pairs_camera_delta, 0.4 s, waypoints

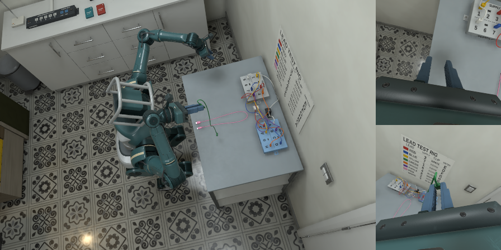R 49 -74 1233, 93 -24 28, 36 43 -83, 11. L 145 -430 1832, 57 25 78, 19 89 -42, 29. Base. Camera 1699, -16 -38 -91

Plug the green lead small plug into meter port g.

R: grip=-11 | base forward=+0 left=+0 turn_left=+0.0
